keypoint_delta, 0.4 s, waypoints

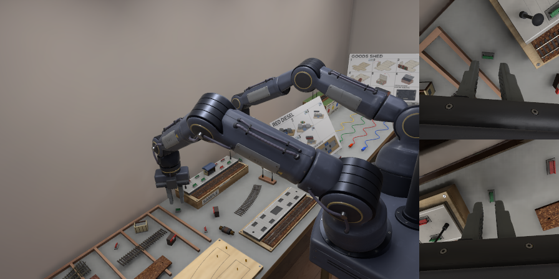R 68 666 1164, -9 99 -5, 86 10 50, 16. L -182 665 856, 0 100 0, 100 0 4, 26. Base. Camera 720, -5 46 89, 100 10 0

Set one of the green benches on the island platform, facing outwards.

R500499500 L499536501501500499501500500 B500500500
